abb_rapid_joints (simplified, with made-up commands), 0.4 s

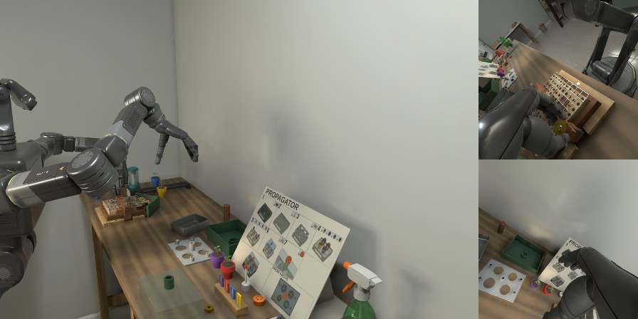R joints 108 34 -70 91 -105 96 -132, 525 -140 383, 0 0 -100, 100 10 0, 96, tips 15 -12 123, 21 106 124, 4 106 125, -13 107 122, -28 104 102. L joints 54 87 -62 81 126 -90 -104, 322 500 84, 0 0 -100, 9 100 0, 19, tips 15 -28 124, 24 -61 125, 6 -62 126, -10 -43 56, -22 -42 51. Torso joints 311. Base. Camera 364 -1448 713, 27 93 -25, 96 -28 -1
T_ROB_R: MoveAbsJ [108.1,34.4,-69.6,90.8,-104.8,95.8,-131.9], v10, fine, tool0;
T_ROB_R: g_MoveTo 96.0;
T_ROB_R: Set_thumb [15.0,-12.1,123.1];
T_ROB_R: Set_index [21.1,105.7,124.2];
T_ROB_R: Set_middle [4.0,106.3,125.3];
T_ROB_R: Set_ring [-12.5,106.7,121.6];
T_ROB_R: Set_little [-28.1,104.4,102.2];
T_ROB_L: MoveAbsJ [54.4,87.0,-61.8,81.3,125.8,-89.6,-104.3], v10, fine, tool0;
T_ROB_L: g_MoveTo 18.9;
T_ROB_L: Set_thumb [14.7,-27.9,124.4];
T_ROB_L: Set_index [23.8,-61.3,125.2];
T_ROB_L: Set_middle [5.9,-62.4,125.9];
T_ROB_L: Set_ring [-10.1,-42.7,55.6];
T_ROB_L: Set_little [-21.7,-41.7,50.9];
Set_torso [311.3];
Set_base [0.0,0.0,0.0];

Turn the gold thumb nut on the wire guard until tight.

T_ROB_R: MoveAbsJ [108.1,34.4,-69.6,90.9,-104.7,95.8,-131.9], v10, fine, tool0;
T_ROB_R: Set_thumb [14.9,-12.0,123.1];
T_ROB_L: MoveAbsJ [52.1,91.4,-62.7,84.9,129.9,-79.8,-96.2], v50, fine, tool0;
T_ROB_L: g_MoveTo 22.4;
T_ROB_L: Set_thumb [14.8,-26.6,124.5];
T_ROB_L: Set_index [23.9,-63.5,125.2];
T_ROB_L: Set_middle [5.8,-64.6,126.1];
T_ROB_L: Set_ring [-10.5,-42.2,56.0];
T_ROB_L: Set_little [-21.3,-41.7,50.9];
Set_base [0.0,-0.1,0.0];
